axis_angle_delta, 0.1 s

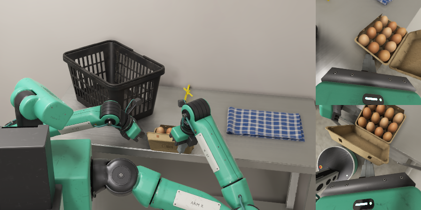R 273 -461 851, 34 16 -93, 44 -90 1, 0. L 453 -359 779, 23 -68 -70, -95 -31 -1, 0. Camera -1200 -262 1864, 87 -7 -49, -7 -100 1

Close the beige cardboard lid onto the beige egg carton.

right position: 2.8 -0.6 2.0; rotation: 0.18 -0.80 0.58 0.6
left position: -0.1 0.0 0.0; rotation: -0.37 0.54 -0.76 0.2
